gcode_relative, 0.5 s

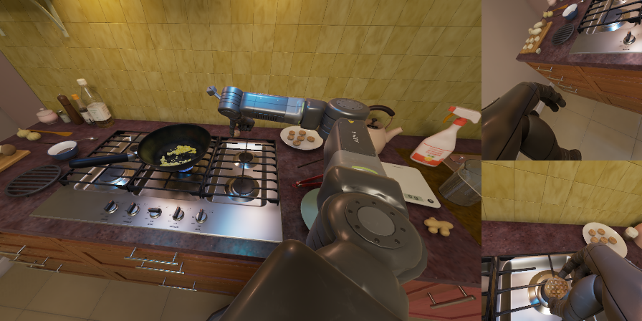R 494 -493 173, 30 2 -95, 8 -100 0, 18, tips 15 24 124, 15 69 125, 7 44 69, -10 41 61, -22 40 56. L 383 292 224, 0 0 -100, -100 0 0, 68, tips 15 -5 125, 24 -88 125, 7 -89 126, -10 -41 66, -22 -39 59. Base. Head -46 42. Camera 50 -61 569, 52 -53 -67, -72 -70 0

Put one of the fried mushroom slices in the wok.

T1 G91 G1 X37.0 Y65.2 Z8.3 A-0.1 B-0.5 C4.6 S3.1
T2 G91 G1 X0.6 Y0.7 Z-0.4 A0.0 B0.0 C0.0 S68.2
